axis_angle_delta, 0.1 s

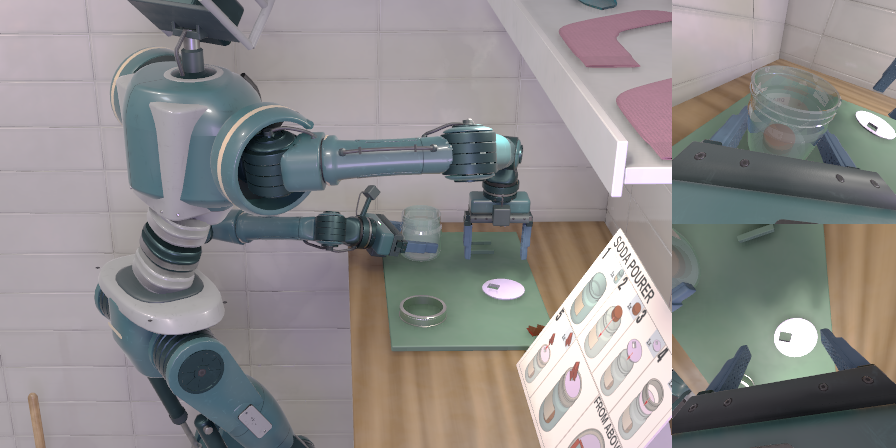R 526 -252 85, 1 1 -100, 82 -57 0, 98. L 496 -63 48, 94 -25 -25, -26 -97 -1, 84. Base. Camera -697 -1532 961, 50 75 -42, 83 -56 -1

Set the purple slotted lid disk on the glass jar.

right position: 0.4 -2.5 -2.6; rotation: -0.06 -0.04 -1.00 3.7
left position: 0.0 0.0 0.0; rotation: 0.14 0.55 0.82 0.1; gripper: 7.4
base: 0.0 0.0 0.0
